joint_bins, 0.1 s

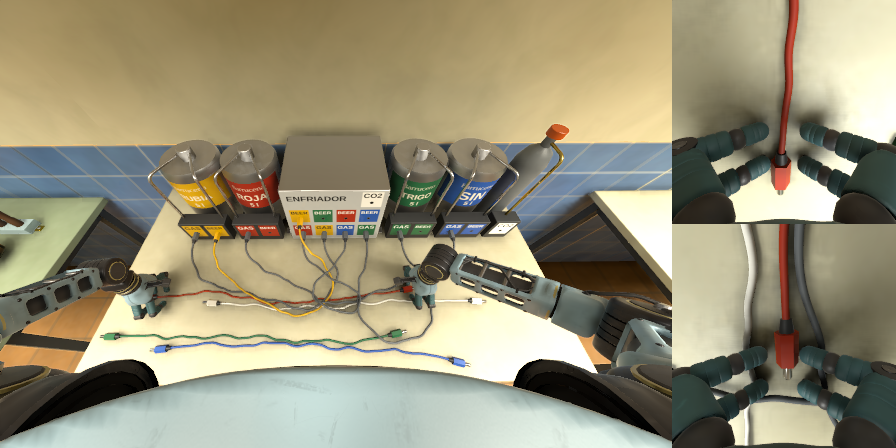R joints 28 55 -72 101 48 -65 43, 349 -252 -6, 0 0 -100, 99 13 0, 27, tips 19 -22 109, 19 21 109, -19 21 109, -19 -23 110. L joints 21 75 -66 70 89 -44 2, 322 552 -8, 0 0 -100, -99 -17 0, 26, tips 19 21 109, 19 -21 109, -19 -21 109, -19 21 109. Torso joints 868. Base. Head 0 56. Camera 122 -1 716, 56 0 -83, 0 -100 0

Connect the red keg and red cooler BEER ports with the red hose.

128 124 128 129 125 125 131 61 128 128 128 128 128 128 128 128 128 128 129 128 128 128 128 128 128 128 128 61 128 128 128 128 128 128 128 128 128 128 128 128 128 128 128 128 128 128
